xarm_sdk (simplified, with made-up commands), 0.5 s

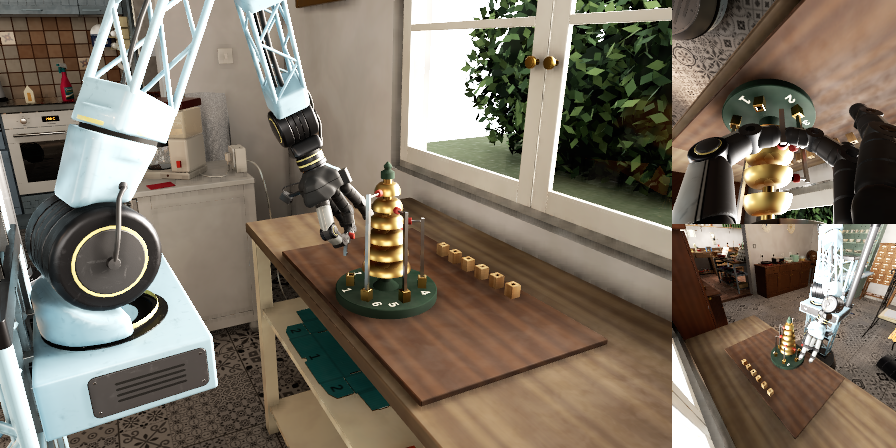R 561 209 118, 32 -24 -92, 73 68 8, 1, tips 0 -15 157, 30 94 176, 0 10 159, -30 95 176. Base. Camera 41 -703 529, 45 83 -33, 88 -48 -2
arm.set_servo_cartesian([561.3, 209.0, 117.6, 175.3, 23.0, 131.0])
arm.set_gripper_position(8)
arm.move_thumb(0.0, -15.0, 157.1)
arm.move_index(30.3, 94.2, 176.4)
arm.move_middle(0.0, 9.7, 159.3)
arm.move_ring(-30.3, 95.0, 176.3)
base.move(0.0, 0.0, 0.0)

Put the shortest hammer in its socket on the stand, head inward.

arm.set_servo_cartesian([535.9, 198.3, 105.5, 175.5, 25.0, 143.3])
arm.set_gripper_position(1)
arm.move_thumb(0.0, -7.7, 153.2)
arm.move_index(30.3, 94.3, 176.4)
arm.move_middle(0.0, -3.2, 152.2)
arm.move_ring(-30.3, 95.3, 176.3)
base.move(-0.1, 0.0, 0.0)
